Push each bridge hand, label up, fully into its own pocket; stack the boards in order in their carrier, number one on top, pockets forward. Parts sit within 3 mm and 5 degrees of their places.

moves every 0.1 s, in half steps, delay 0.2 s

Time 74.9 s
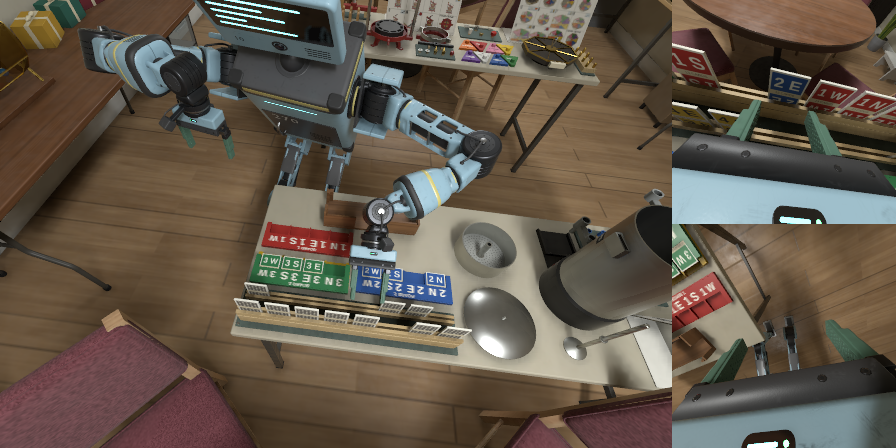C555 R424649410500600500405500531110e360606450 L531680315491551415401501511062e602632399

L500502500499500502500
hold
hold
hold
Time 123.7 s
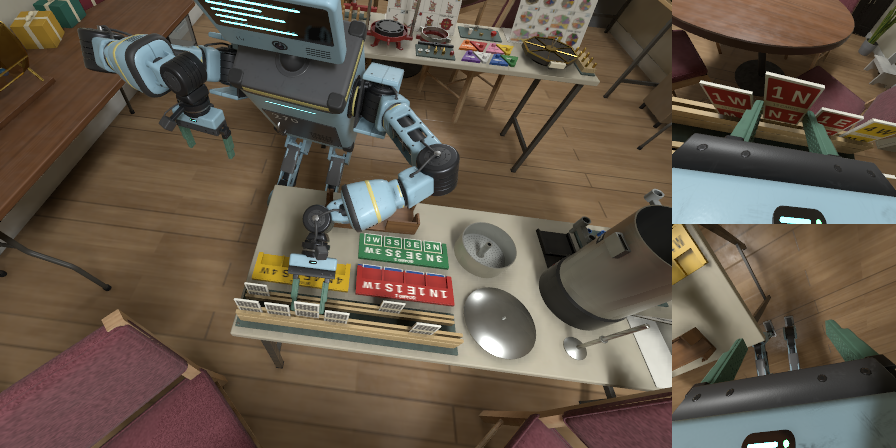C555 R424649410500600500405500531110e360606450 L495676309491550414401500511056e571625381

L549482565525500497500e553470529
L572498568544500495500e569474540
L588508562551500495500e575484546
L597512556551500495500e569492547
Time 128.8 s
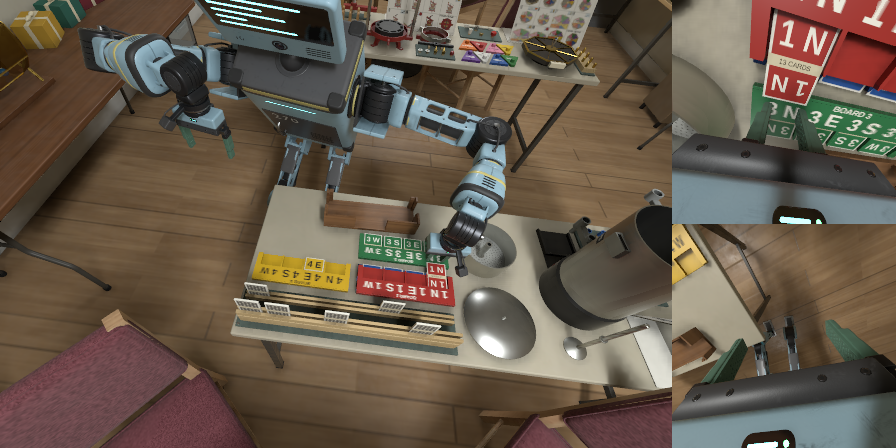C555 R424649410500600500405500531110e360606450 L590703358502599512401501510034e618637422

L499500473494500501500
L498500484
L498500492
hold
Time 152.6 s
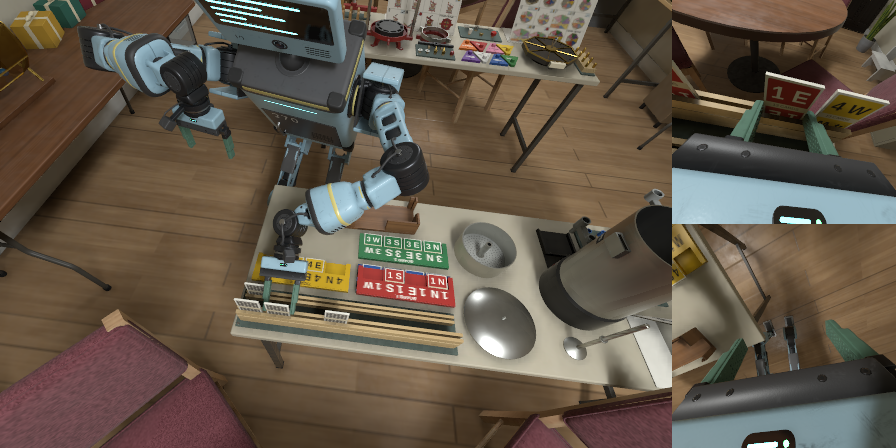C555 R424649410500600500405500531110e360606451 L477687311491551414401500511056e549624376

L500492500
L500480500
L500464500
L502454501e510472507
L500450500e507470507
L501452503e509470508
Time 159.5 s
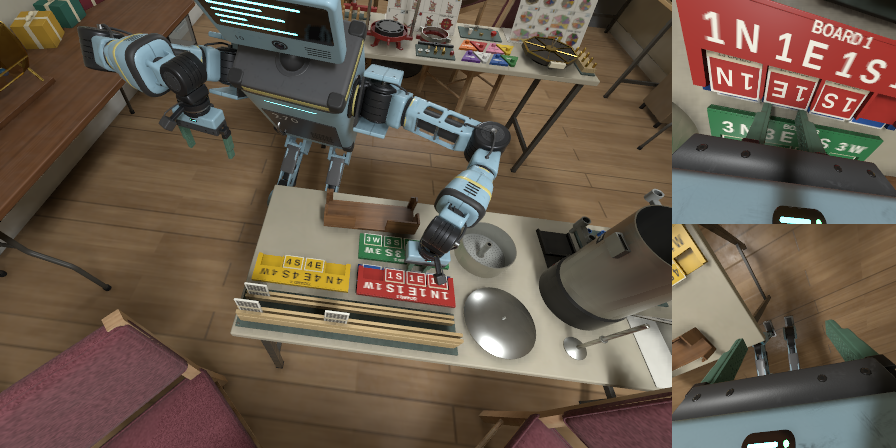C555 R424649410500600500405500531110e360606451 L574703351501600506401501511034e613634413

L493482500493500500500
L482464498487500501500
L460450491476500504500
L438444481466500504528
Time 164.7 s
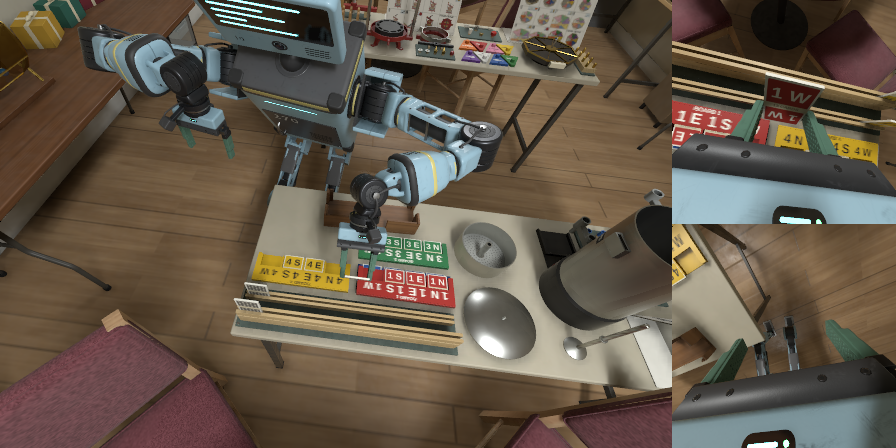C555 R424649410500600500405500531110e360606451 L527673332495586449401501511056e598621397

L571536548557500494500
L570542546554500494500
L567548544552500493500e507510504
L558552535547500494500e498508496
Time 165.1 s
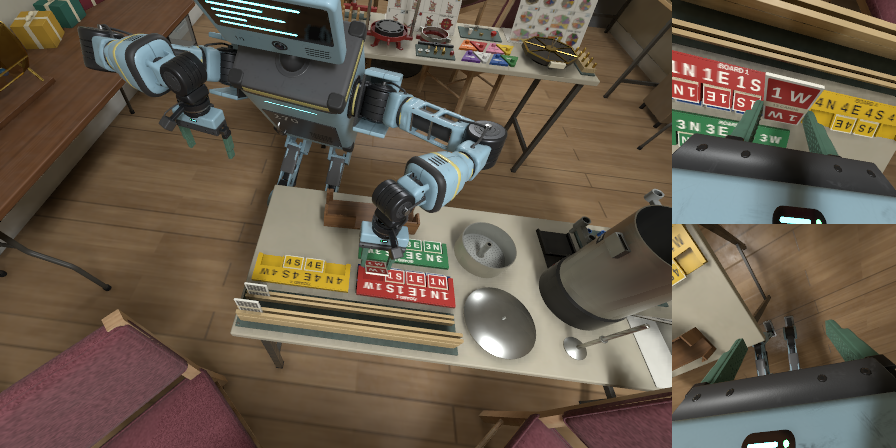C555 R424649410500600500405500531110e360606451 L542681343499599488401500512056e602624400

L545550527538500496500
L527544520527500496500
L513534513517500496500
L506520506508500498500
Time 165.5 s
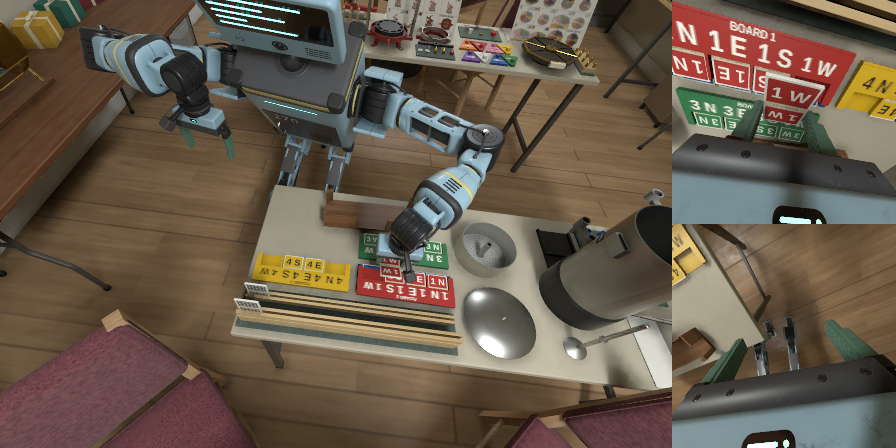C555 R424649410500600500405500531110e360606451 L552690349502599515401500512056e601626399

L502506501503500499500
hold
hold
hold
hold
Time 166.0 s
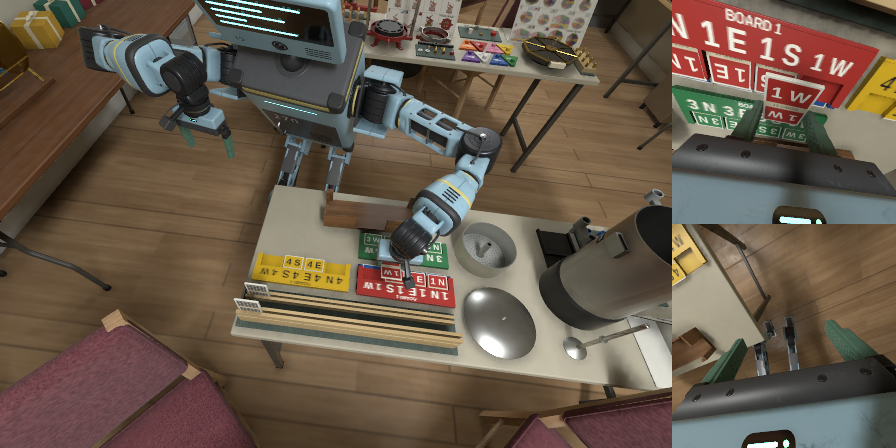C555 R424649410500600500405500531110e360606451 L553694350503598521401501512056e600628398

hold
L478508538518500498500
L457516574539500495500
L455522576548500493500
L469524559548500496500e454512461
L484520521541500496500
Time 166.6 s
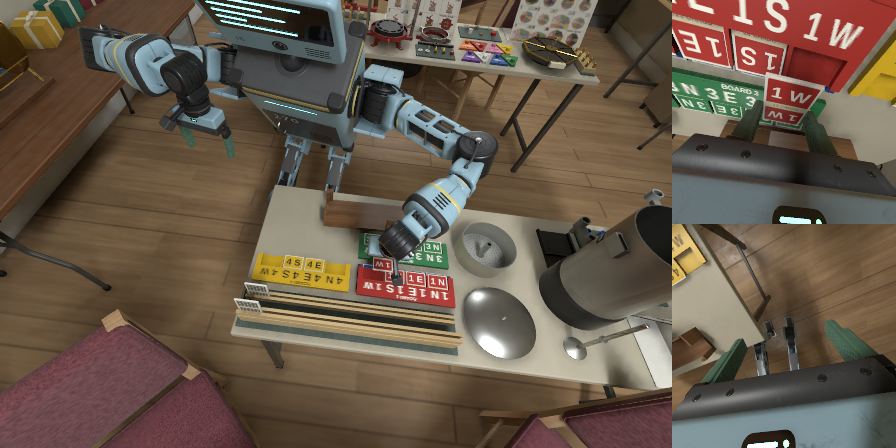C555 R424649410500600500405500531110e360606451 L547696360506592539401501512056e597628395

L491510485531500496500
L492506464518500498500
L493506455507500500500
L495504456
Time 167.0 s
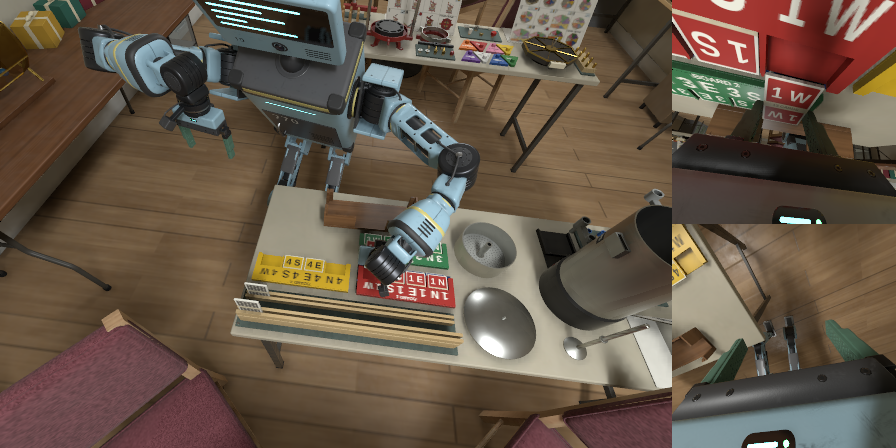C555 R424649410500600500405500531110e360606451 L543700361508577563401501512056e583632385

L496502462500500500500
L499500476
L499502490
L499502497
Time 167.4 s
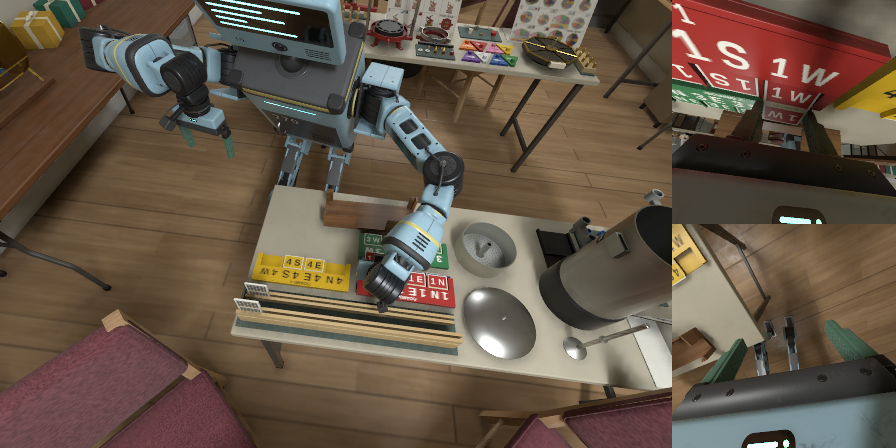C555 R424649410500600500405500531110e360606451 L542700353508576564401500512056e576634381

L500502500500500500510
L500502500500500500506
L501500503497500501500
L502496516483500501500
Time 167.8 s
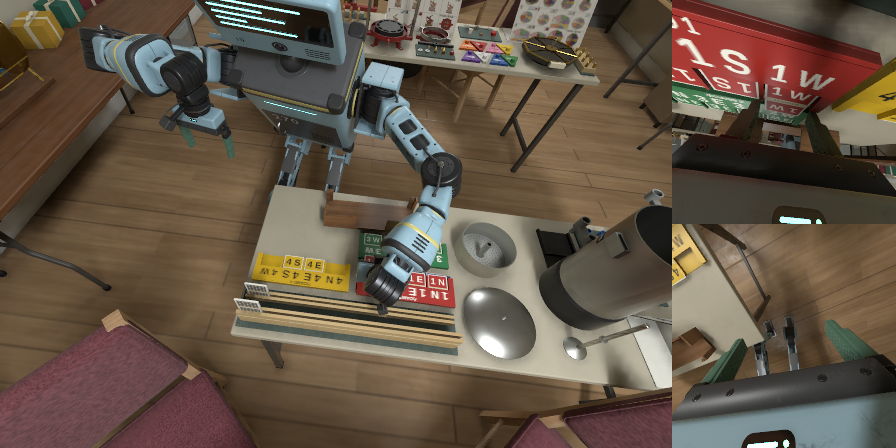C555 R424649410500600500405500531110e360606451 L542701353508576564401500512062e575635381

L505494529467500503500e572464540
L505494544461500505472
L506504554461500505500
L506512554459500504500
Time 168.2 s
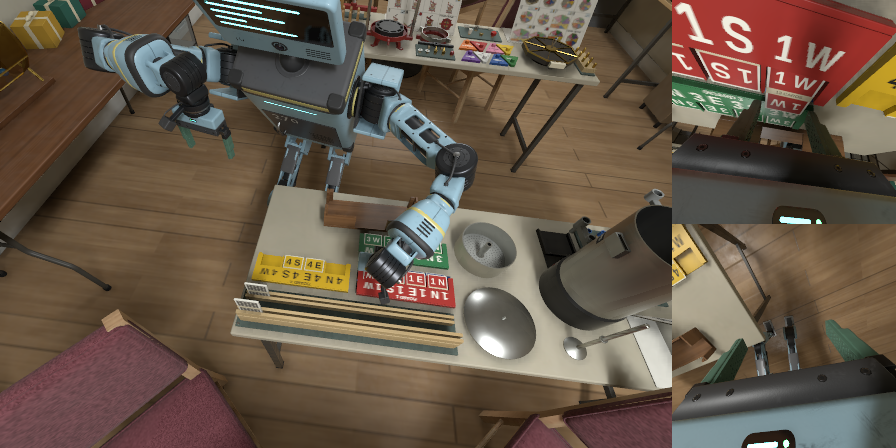C555 R424649410500600500405500531110e360606451 L543700359507588547401501512048e589629389

L503514533461500505500
L500514507465500506500
L497510479473500504500
L494506458482500502500
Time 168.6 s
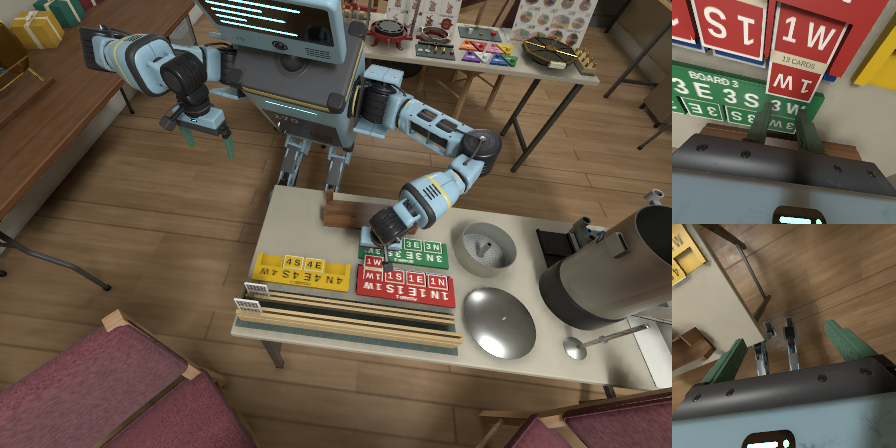C555 R424649410500600500405500531110e360606451 L544703366503598519401501512034e603630400

L493502452484500502500
L495500456487500501500
L497500472e490490493
L499502483
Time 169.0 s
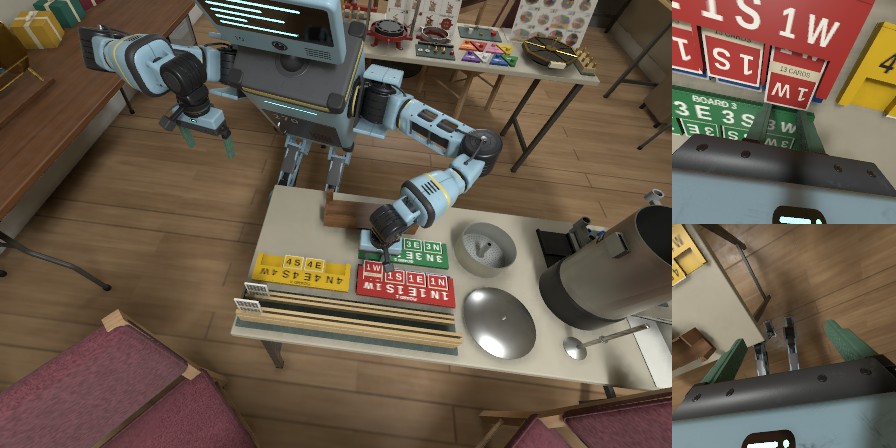C555 R424649410500600500405500531110e360606451 L543703357501600506401501512034e602630399

L499500490
L499500494
hold
hold
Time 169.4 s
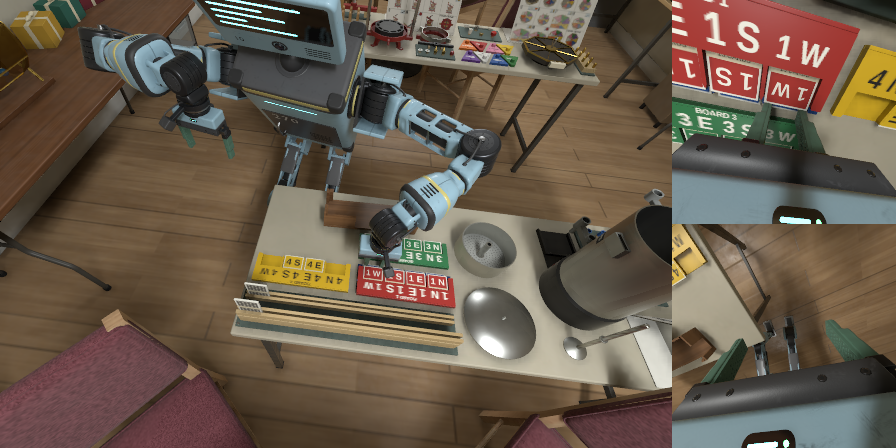C555 R424649410500600500405500531110e360606451 L542703354501600506401501512034e600629398

hold
L491484503494500501500
L478468505487500501500
L456462502477500502500
L432464499472500503528
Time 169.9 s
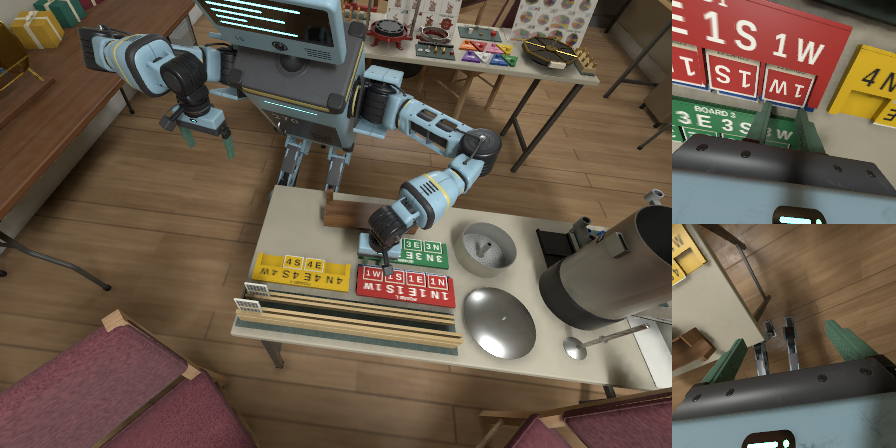C555 R424649410500600500405500531110e360606451 L540700355501600501401501512034e601628399

L408468495466500504500
L394472491462500504500e445472460
L388476489461500505500
L387480486461500505500
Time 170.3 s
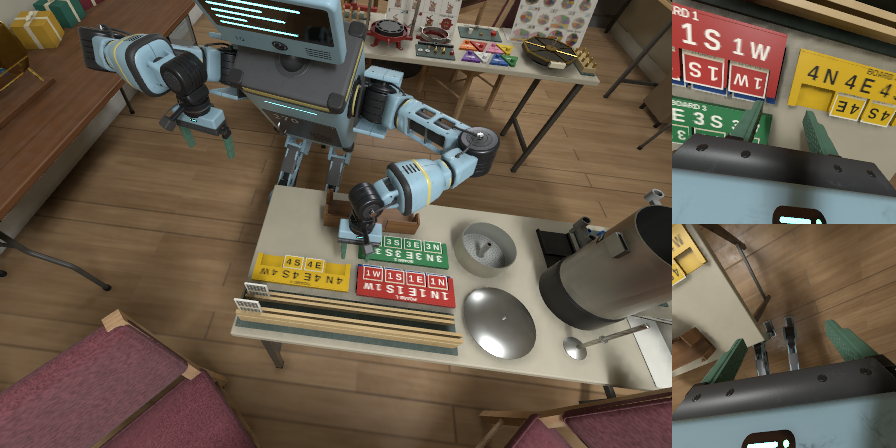C555 R424649410500600500405500531110e360606451 L521693354498597476401501511062e593624393

L387488484461500505500
L386488481461500505500e399488454
L387492479461500505500e389494459
L389496476459500504500e387506465
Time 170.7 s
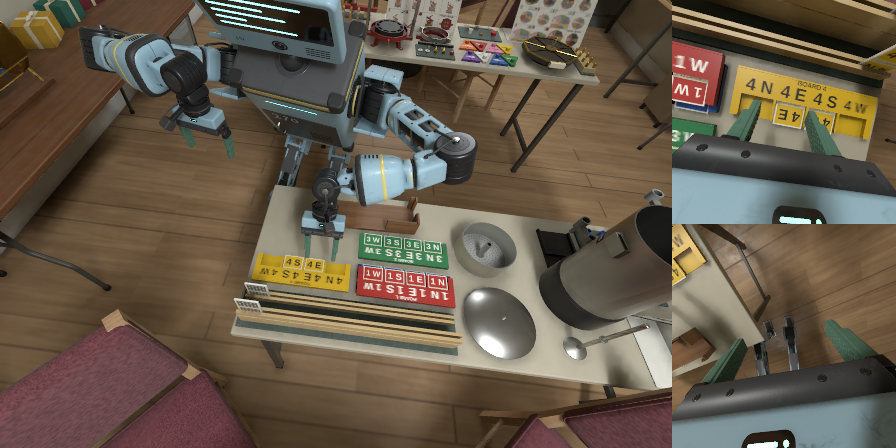C555 R424649410500600500405500531110e360606451 L496689350495585448401501511062e573621382

Re501500498 L393500471459500504500e384518473
L400502466459500504500e389522480
L419510464463500505500e408528491
L442514465471500505500e431532496
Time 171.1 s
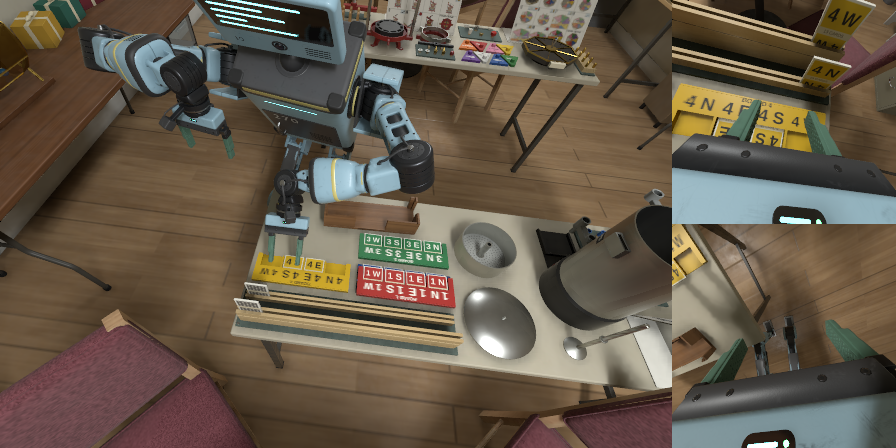C555 R424649410500600500405500531110e360606450 L472689344492565425401501511062e547623376

L467510469479500503500e458524499
L486510477486500500500e481514500
L499510487
L500502496
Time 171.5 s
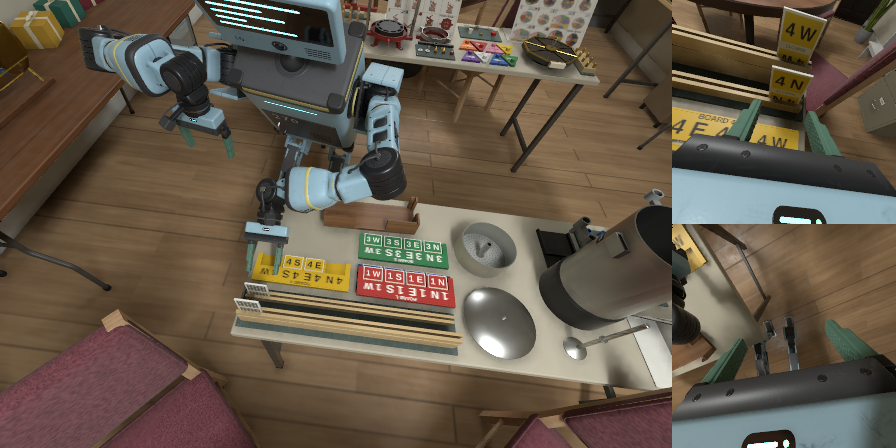C555 R424649410500600500405500531110e360606450 L462692338491551415401500511062e536629375

L503502499500500500500
hold
hold
L500500500
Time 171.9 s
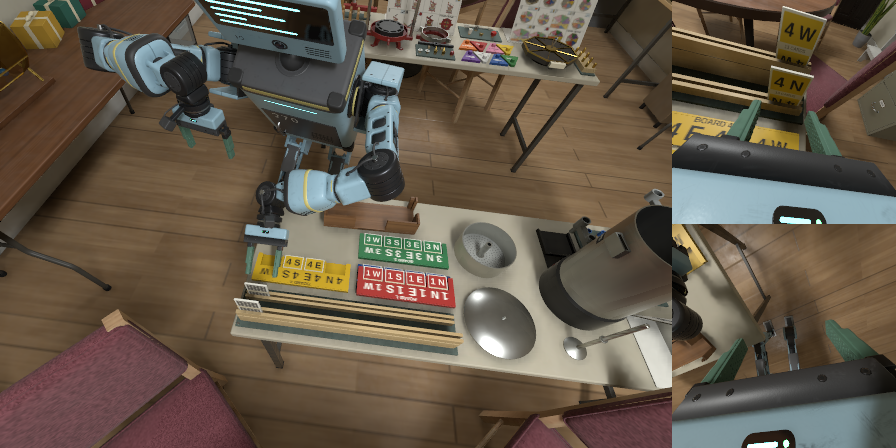C555 R424649410500600500405500531110e360606450 L463692337491551414401501511062e536629375

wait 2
L498510482
L495520463
L496524462
L497518467e496510500
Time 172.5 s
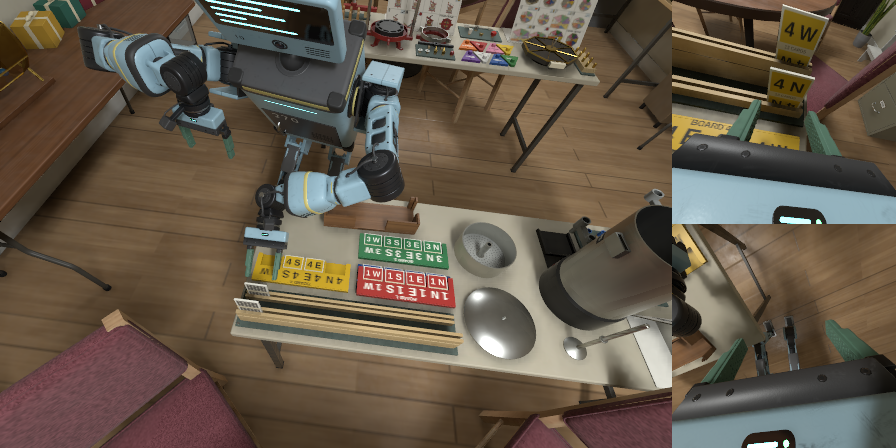C555 R424649410500600500405500531110e360606451 L462694334491551414401501511062e536631375

L498514477e493504500
L497508486
hold
L499500497
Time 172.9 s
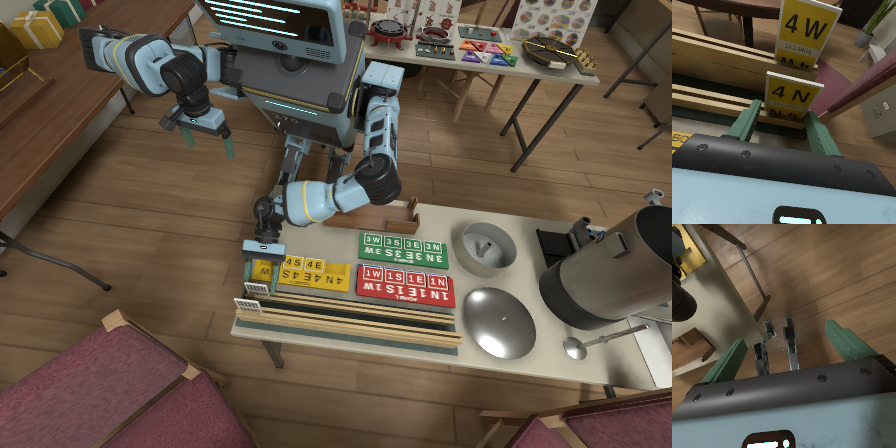C555 R424649410500600500405500531110e360606450 L461697328491551414401501511062e535633375

L501500498
L500500500499500502486
hold
L500500500500500500500
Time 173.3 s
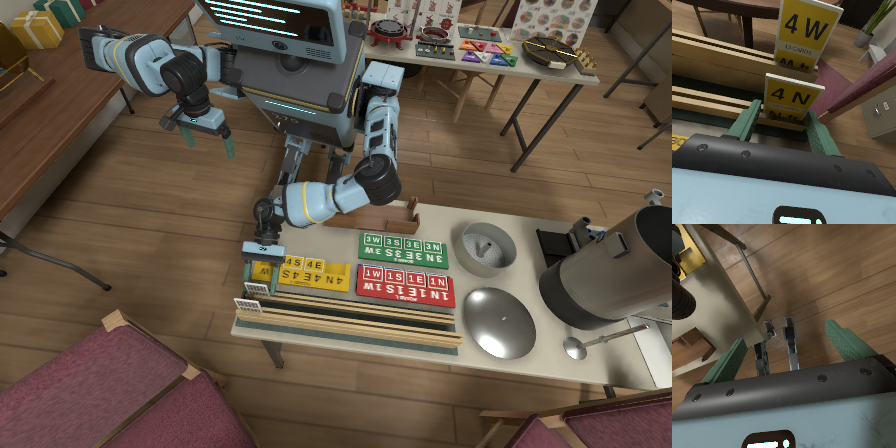C555 R424649410500600500405500531110e360606450 L461698328490550414401500511062e535633375

hold
hold
hold
L500498500
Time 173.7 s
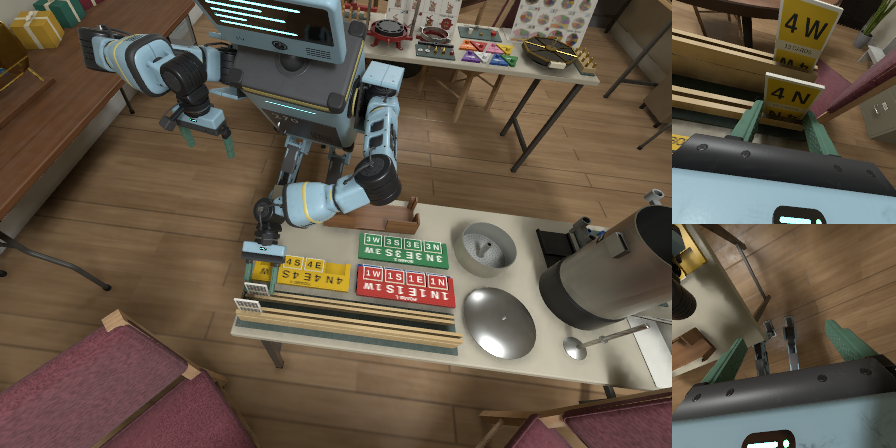C555 R424649410500600500405500531110e360606450 L461698328490550414401500511056e535633375

L500492500
L500482500
L500466500
L502456504503500499500
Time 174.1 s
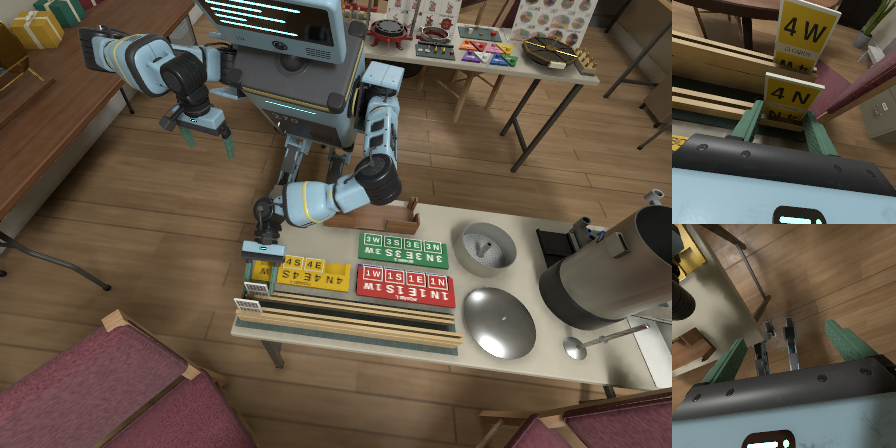C555 R424649410500600500405500531110e360606450 L461696328490550414401500511056e535632375

L506460523510500499500e515464503
L511470543521500497500e519462503
Re501502498 L518482552538500493500e531466503
L532496554555500493500e542474506
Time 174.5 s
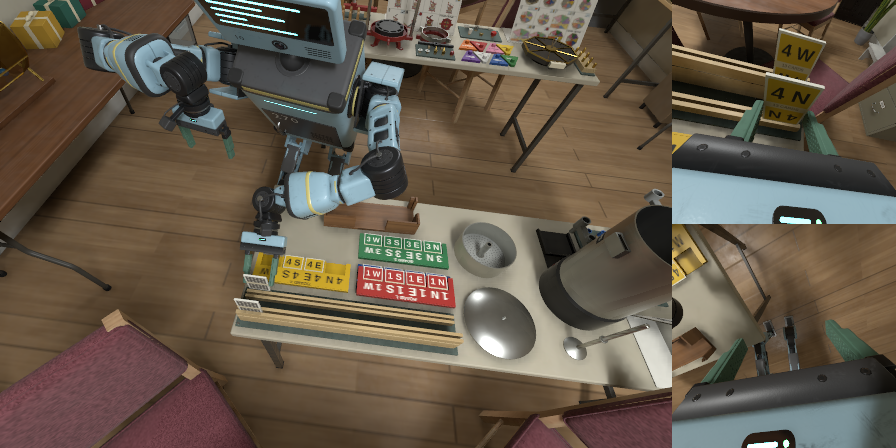C555 R424649410500600500405500531110e360606450 L463687333491557418401500511056e539625376

L543504552561500494500e552480505
L554508549564500494500e559492505
L568510546564500494500e563504505
L578514541562500493500e567508507
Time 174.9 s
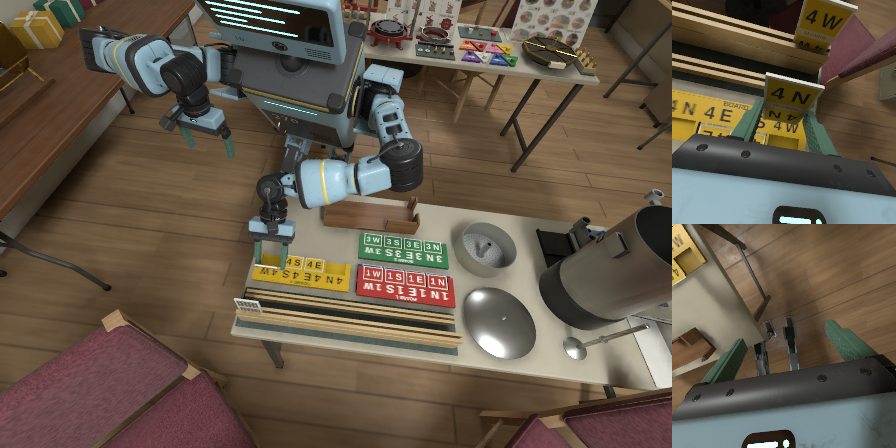C555 R424650410500600500405500531110e360607450 L472687344495586450401501512056e550621377

L588522538559500493500
L594524535558500492500
L590526530552500493500
L577526524544500495500
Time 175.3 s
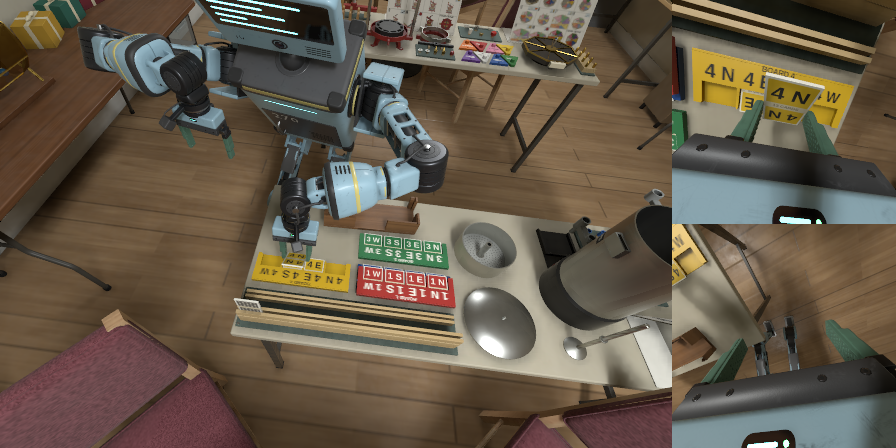C555 R424649410500600500405500531110e360606450 L490691353500600492401501512056e564624379

L555526519534498496500
L531522515524498496500
L513512509514500497500
hold
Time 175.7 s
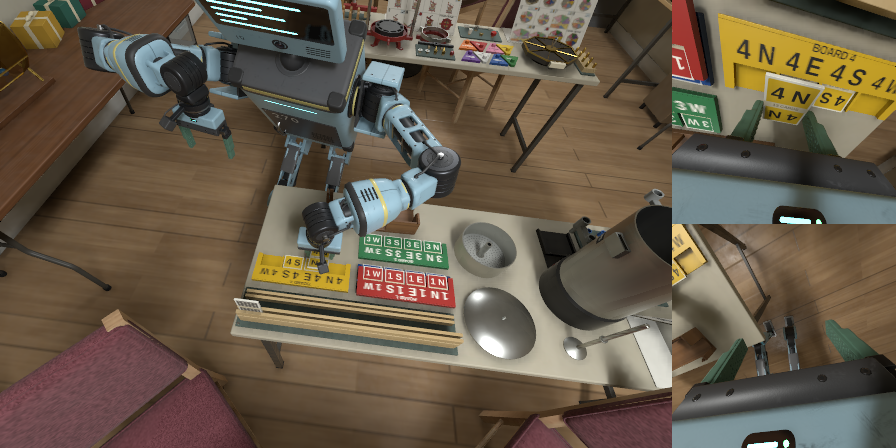C555 R424649410500600500405500531110e360606450 L503696357502598519401500511056e571630380

L500500500
hold
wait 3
L531508532520500499500e523506508
L560516565538498496500e541516514
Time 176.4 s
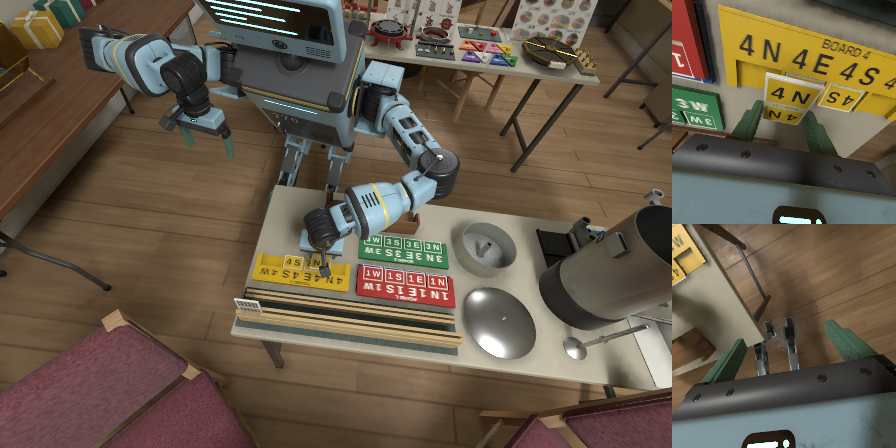C555 R424649410500600500405500531110e360606450 L503697357503598521401501511056e570630380

L560522565547498494500e531528511
L544524550549500494500e504532500
L522522517544500495500e478530490
L505510484531500496500
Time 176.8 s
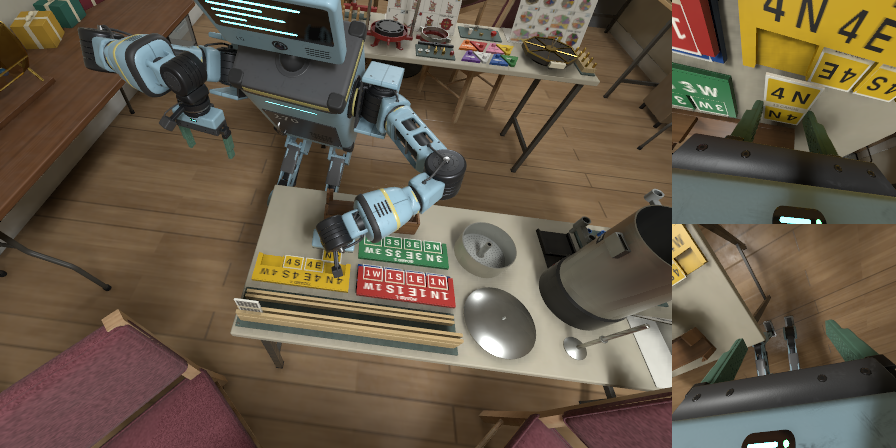C555 R424649410500600500405500531110e360607450 L514701369505588547401500511056e576636381

L497506465518500498500
L495504456
L495504456503500499500
L496502462
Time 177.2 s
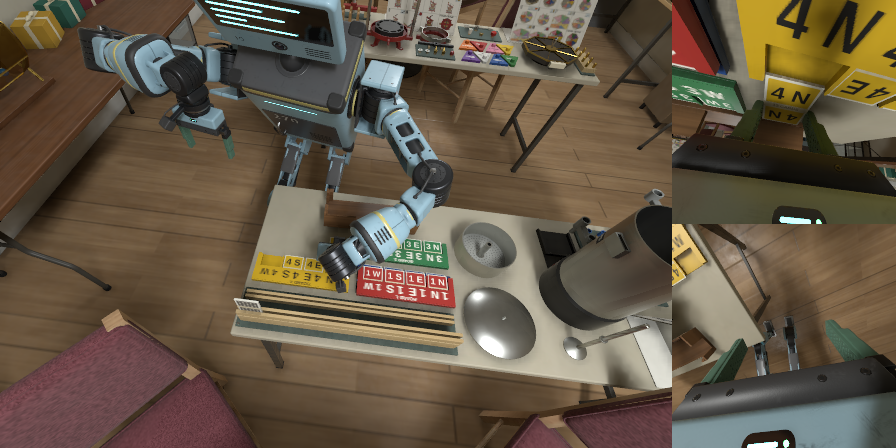C555 R424649410500600500405500531110e360606450 L515703365507576564401500510056e567640378

L497502475
L498502489
L499502497
L500502500500500500510
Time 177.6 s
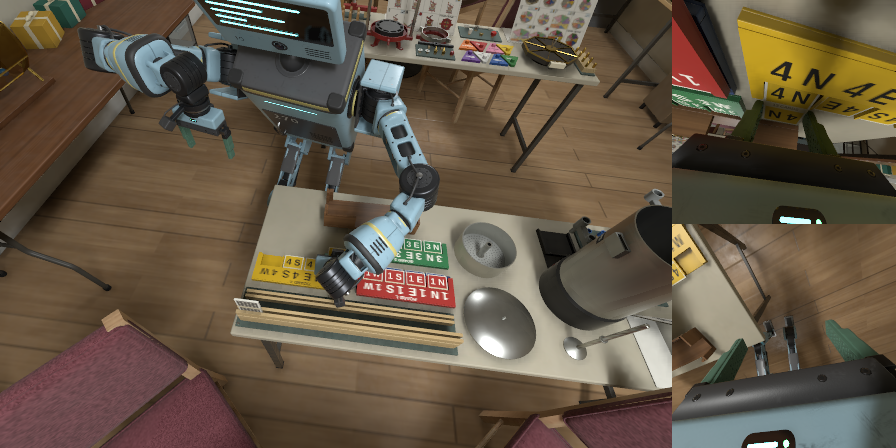C555 R424649410500600500405500531110e360606450 L515703358507576565401500511056e562641377

L500502500500500500506
hold
hold
hold
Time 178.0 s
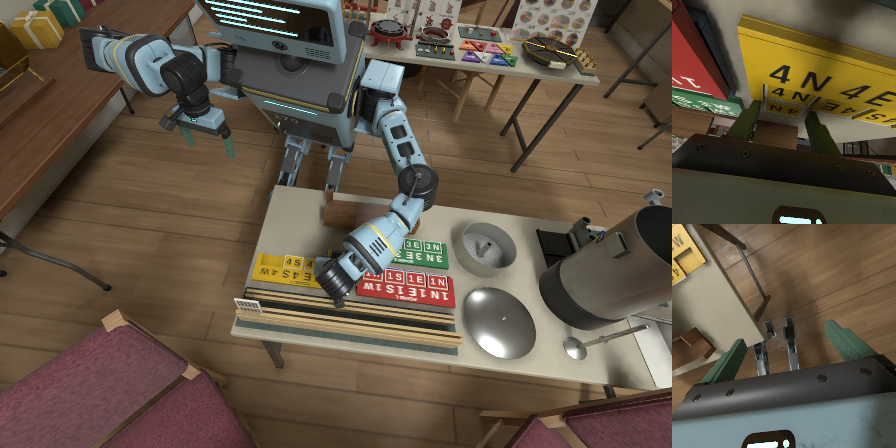C555 R424649410500600500405500531110e360606450 L514703358507576565401500511066e562641377

hold
hold
hold
L501500503496500500500
L502498516483500501500
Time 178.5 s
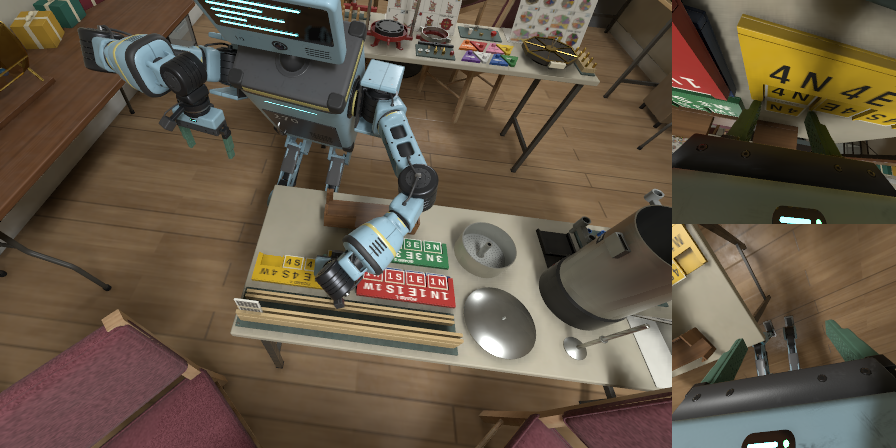C555 R424649410500600500405500531110e360606450 L514703358507576565401500511062e562641377

L505494529467500503500e566464519
L506494542459502504472
L507504555456500505500
L506512554458500506500
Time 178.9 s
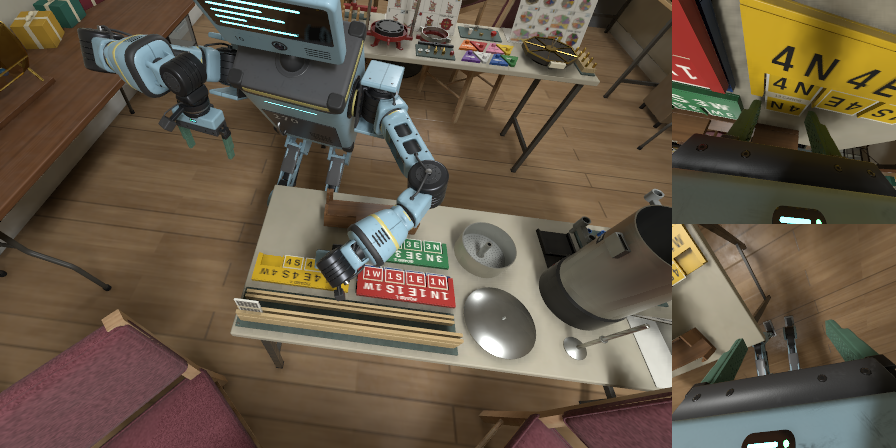C555 R424649410500600500405500531110e360606450 L515703363507586550401501511062e574635381

L503514533461500505500
L498514506466500504500
L495510478476500504500
L495504456482500502500e498494499
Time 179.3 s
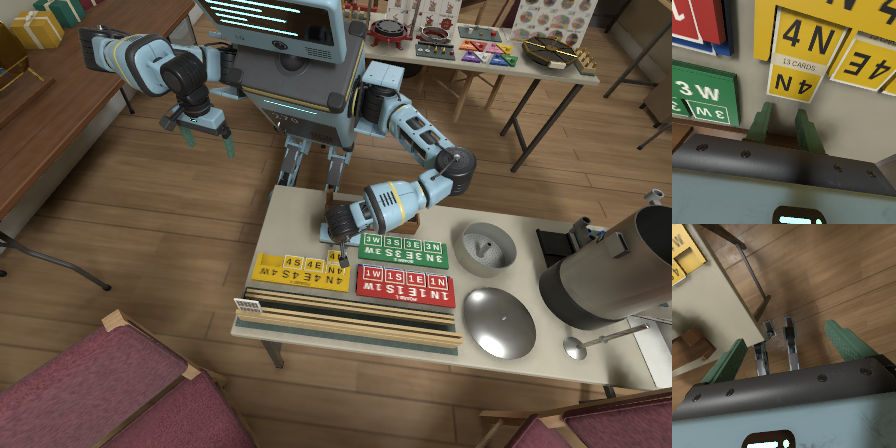C555 R424649410500600500405500531110e360606450 L516705371503598521401501511034e585633386

L496502452484500502500e493494496
L496502459487500501500e493498496
L497500472e495500497
L498498482e491494496
